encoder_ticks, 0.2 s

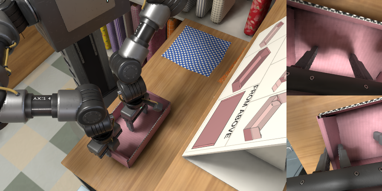R joints 99 30 -111 101 -72 5 143, 524 -231 45, 0 1 -100, -29 96 1, 20. L joints 104 -18 -125 81 -53 18 -152, 478 -79 15, 1 0 -100, 29 -96 0, 79. Torso joints 626. Base. Camera 908 -316 887, -48 30 -83, 63 78 -8
3179,2394,782,3196,1231,2108,3675,20,3229,1846,626,2970,1446,2258,315,79,626,0,0,2048

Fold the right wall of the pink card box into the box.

3170,2382,779,3189,1232,2099,3679,31,3214,1844,616,2963,1452,2251,311,81,625,0,0,2048
